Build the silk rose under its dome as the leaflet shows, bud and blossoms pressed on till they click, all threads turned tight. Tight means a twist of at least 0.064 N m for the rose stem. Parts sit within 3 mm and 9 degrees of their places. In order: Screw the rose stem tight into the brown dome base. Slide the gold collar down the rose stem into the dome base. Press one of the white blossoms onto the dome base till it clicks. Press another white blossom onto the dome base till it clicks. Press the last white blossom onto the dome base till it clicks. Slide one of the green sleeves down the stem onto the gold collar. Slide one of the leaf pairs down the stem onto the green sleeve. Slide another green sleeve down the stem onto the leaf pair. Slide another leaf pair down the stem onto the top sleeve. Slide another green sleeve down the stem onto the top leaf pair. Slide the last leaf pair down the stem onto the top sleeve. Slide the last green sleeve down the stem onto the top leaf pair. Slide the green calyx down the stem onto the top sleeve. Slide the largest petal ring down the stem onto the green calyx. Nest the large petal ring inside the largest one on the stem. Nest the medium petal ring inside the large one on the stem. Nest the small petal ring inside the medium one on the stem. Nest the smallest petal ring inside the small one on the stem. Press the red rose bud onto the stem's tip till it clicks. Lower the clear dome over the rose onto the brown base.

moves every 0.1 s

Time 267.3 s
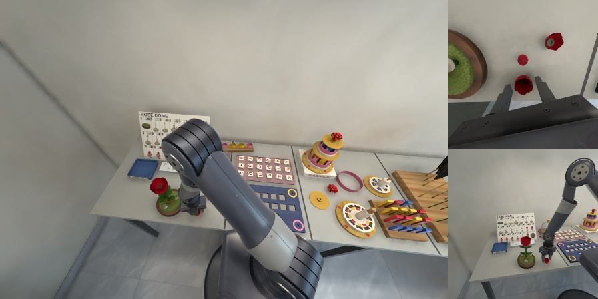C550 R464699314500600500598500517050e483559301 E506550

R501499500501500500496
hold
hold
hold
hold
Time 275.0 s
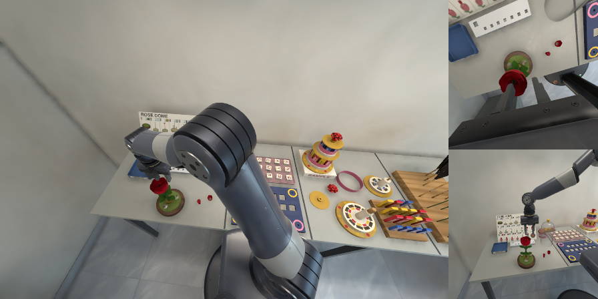C550 R438644329500600500599501488039e496541288 E506550

R548498507500504500500
R549501507500504500500
R548505507500504500500
R544516506500505499500
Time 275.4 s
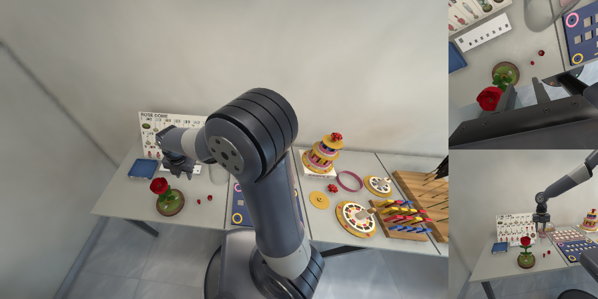C550 R458646333499600500598501481039e508535287 E506550

R538528505500505499500
R529537504500505500500
R525542504500505500500
R520544503501504500500
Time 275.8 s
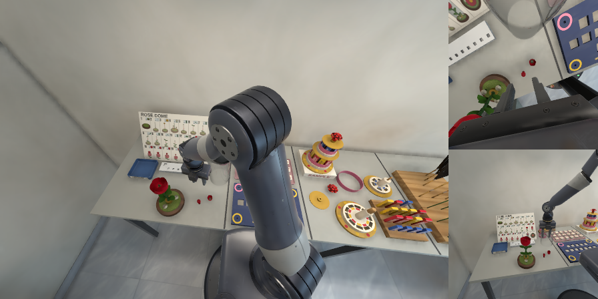C550 R471663335500600500597500474039e508537294 E506550

R517545502501504500500
R516545502500504500500
R516545503500504500500
R514539502500503500500
